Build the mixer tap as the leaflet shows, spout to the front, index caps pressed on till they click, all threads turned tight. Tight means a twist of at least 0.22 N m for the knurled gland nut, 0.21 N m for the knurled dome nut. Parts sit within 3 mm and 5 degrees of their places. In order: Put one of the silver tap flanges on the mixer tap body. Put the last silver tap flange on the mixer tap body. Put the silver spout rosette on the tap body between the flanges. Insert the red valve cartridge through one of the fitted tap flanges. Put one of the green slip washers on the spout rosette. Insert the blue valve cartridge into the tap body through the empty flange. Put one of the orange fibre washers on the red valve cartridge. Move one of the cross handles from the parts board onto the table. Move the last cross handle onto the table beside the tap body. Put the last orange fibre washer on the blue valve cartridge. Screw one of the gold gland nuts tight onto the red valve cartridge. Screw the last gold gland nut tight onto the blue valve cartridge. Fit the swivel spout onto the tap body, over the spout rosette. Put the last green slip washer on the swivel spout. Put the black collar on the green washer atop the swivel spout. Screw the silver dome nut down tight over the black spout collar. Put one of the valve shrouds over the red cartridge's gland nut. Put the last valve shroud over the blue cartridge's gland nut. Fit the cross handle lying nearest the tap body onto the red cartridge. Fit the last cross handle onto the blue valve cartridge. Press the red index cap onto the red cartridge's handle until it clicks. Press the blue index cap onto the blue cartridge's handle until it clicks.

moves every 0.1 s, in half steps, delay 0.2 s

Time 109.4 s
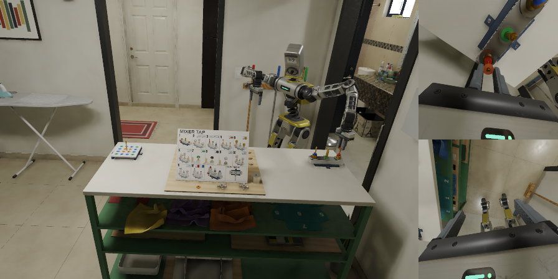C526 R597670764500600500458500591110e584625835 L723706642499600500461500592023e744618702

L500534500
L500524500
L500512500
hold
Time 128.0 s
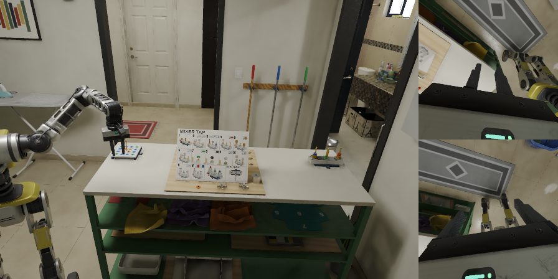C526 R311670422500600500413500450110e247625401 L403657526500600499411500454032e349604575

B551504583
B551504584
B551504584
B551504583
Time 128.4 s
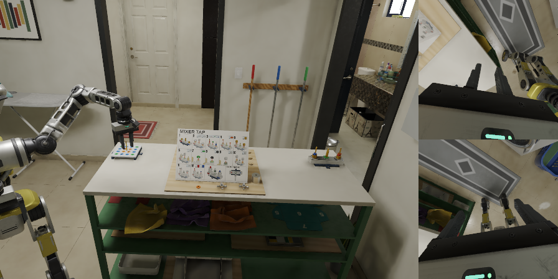C526 R345670420500600500428500430110e288625384 L408657544500600499426500433032e343605577

B550504582
B548504580
B547503578
R498500501 B546503575
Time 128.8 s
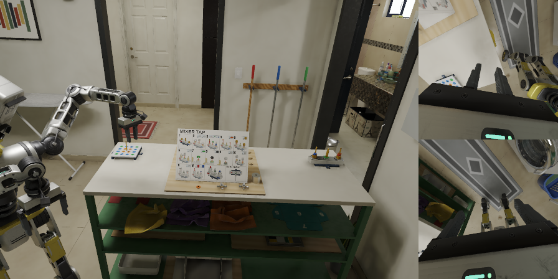C526 R378670427500600500448500414110e331625377 L408657562500600500445500416032e336605579

B544503571
B541503567
B538502563
B536502559
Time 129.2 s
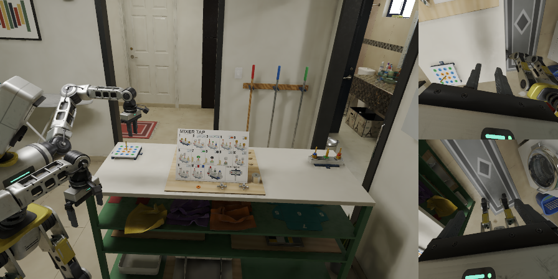C526 R405670440500600500469500405110e370625381 L404657578500600500465500406032e330605578

B533501554
L502500499 B529501548
B526501542
B522501536
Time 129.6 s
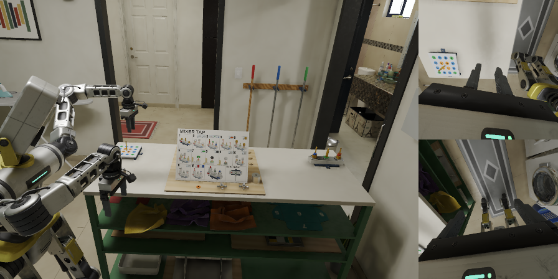C526 R423670454500600500486500401110e398625389 L398657590500600500482500402032e326604577

B518501530
R499500498 L500500500 B514500524
B511500517
L502500499 B507500510
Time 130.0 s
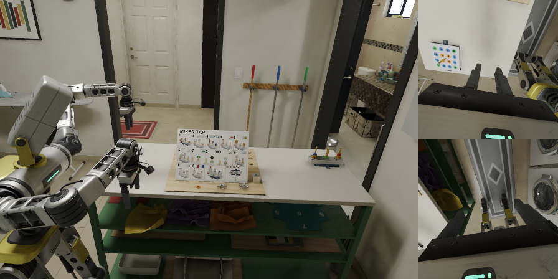C526 R434670464500600500497500400110e413625396 L393657597500600500493500400032e324604576

R500500497
hold
hold
hold
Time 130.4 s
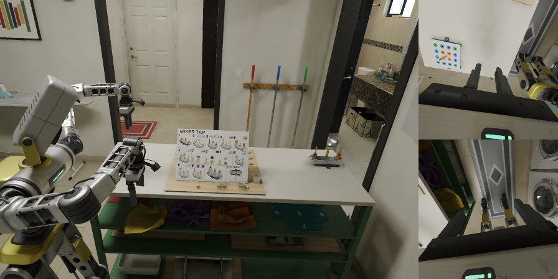C526 R436670466500600500499500400110e416625397 L393657598500600500495500400032e324604576

R501500502
hold
hold
L500502500500498500536
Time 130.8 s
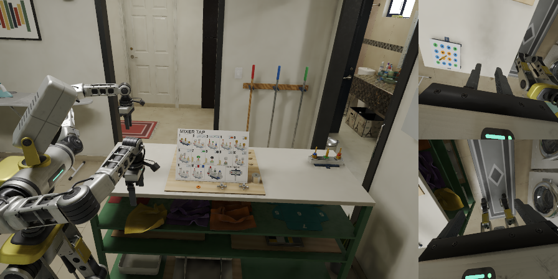C526 R435670466500600500499500400110e416625397 L393657598500600500495500400032e324604576

L500508500500486500500
L498518501500472500500e496508505
L498530501500456500500e497514510
L500540503500440500500
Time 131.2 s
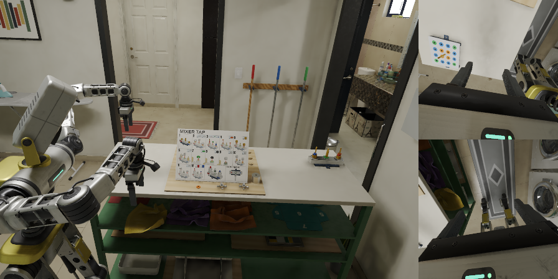C526 R435670466500600500499500400110e416625397 L393659598500600500510500400068e324605576

L498546504500430500500
L497548502500424500500
L498550504500422500500
L498550504500422500500e506504505
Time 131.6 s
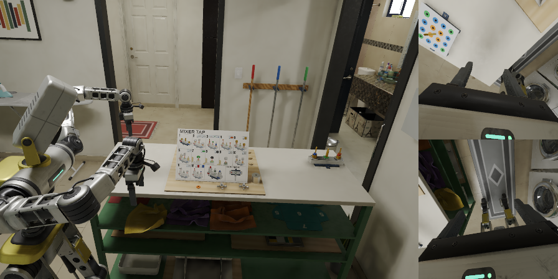C526 R435670466500600500499500400110e416625397 L393668598500600500553500415068e324604576

L498550504500420500500e508506507
L497550502500420500500
L497550502500422500500
L500550503500422500500
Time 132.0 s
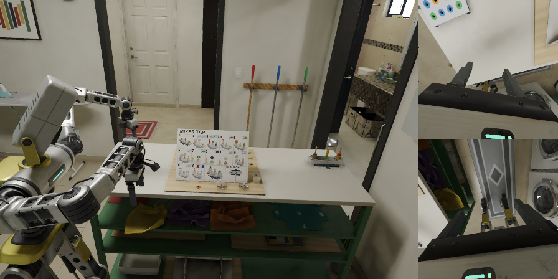C526 R435670466500600500499500400110e416625397 L392680599500600500592500460068e327604577

L498550504500422500500
L498550504500422500500
L500546503500428500500e532488499
L498540501500438500500
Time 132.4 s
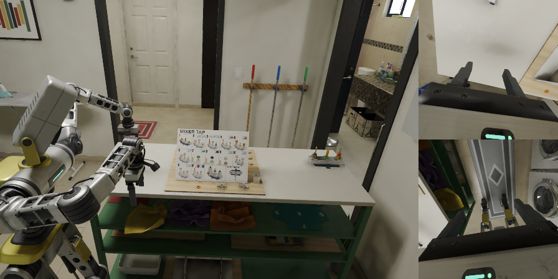C526 R435670466500600500499500400110e416625397 L392692600500600500597500525068e332602577

L498528501500454500500
L498520501500468500500
L500510500502484499500
L500502500
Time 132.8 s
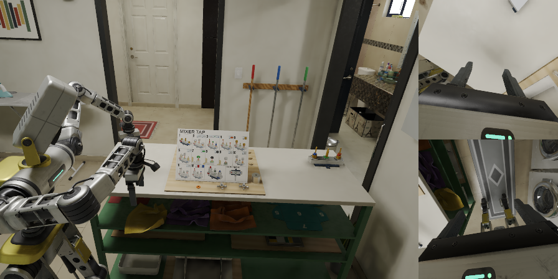C526 R435670466500600500499500400110e416625397 L391697600500600500585501552068e337601577

hold
hold
B500500499
B506500492
B515500479
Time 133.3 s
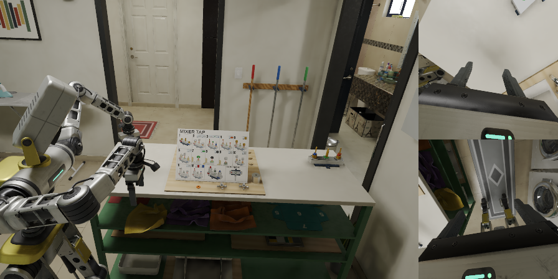C526 R435670466500600500499500400110e416625397 L391698600500600500584500554068e338601577

B526499464
R505502496 L508502497 B536498451
B544498440
B548497433
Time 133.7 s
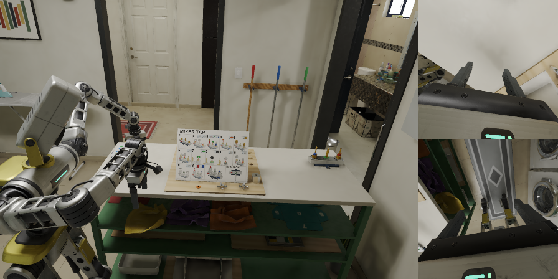C526 R443670457500600500491500400110e419625388 L410698595500600500588500547068e359601575

R502502499 L502500499 B551497430
B551497430
B548497432
B543497439
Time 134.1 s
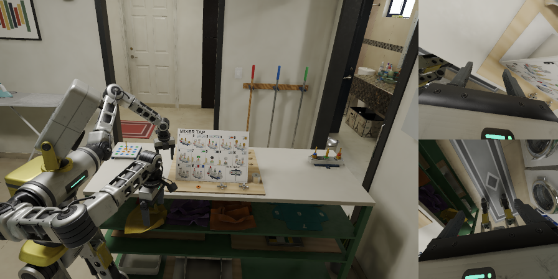C526 R461670433500600500471500404110e423625369 L456698574500600500596500528068e404601565

B537498449
B528499461
L498500504 B517499475
R498498504 B507500490
